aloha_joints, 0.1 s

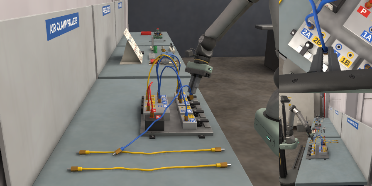R joints 15 7 -16 133 43 41 -105, 404 -110 154, 31 29 -91, 66 -75 -2, 10. Torso joints 487. Base. Camera 587 1189 552, 3 -95 -30, -100 -3 -2
[0.264, 0.128, -0.287, 2.328, 0.745, 0.711, -1.840, 0.09, 0.487, 0.000, 0.000, 0.000]

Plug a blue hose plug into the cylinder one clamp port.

[0.404, 0.266, -0.274, 2.302, 1.065, 0.783, -2.235, 0.00, 0.487, 0.000, 0.000, 0.000]
